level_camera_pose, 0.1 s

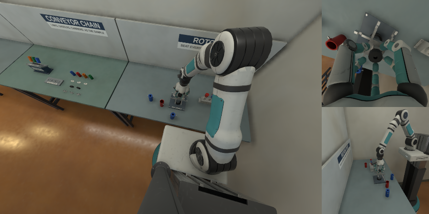R 161 761 472, 0 100 0, 75 0 -67, 51, tips 0 -34 147, 31 -12 147, 20 26 146, -19 27 147, -33 -10 147. Base. Camera 1723, 0 91 43, 100 0 0
R540690368500600500575500433051t500500500i500500500m500500500r500500500l500500500 B500500500

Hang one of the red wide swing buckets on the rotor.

R543684369500600500576500435051m500501500
